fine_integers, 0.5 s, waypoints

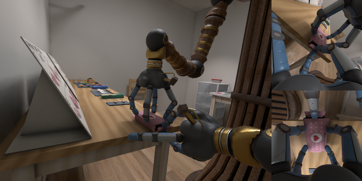R 580 -95 43, 0 0 -100, 78 -62 0, 98, tips 0 -61 178, 55 3 178, 3 56 178, -57 -7 178. L 564 -5 19, 14 -96 -26, 3 -26 97, 5, tips 0 10 177, 143 0 160, 0 -15 179, -146 0 158. Camera 841 352 211, -39 -91 -15, -92 38 7
58049,-9472,4331,-28307,-13611,-29,9807,0,-6130,17808,5541,268,17820,300,5638,17806,-5679,-660,17839,56415,-473,1889,18287,1244,1022,536,0,957,17683,14335,-8,15999,-16,-1539,17936,-14593,12,15754

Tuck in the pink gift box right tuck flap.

57935,-9309,3852,-28295,-13655,1,8298,0,-5031,17605,3243,4,17184,-29,3387,17194,-3488,-37,17254,56249,20,4046,17481,1219,1059,589,0,1357,17883,14587,-8,15757,-30,-1072,17728,-14651,13,15750
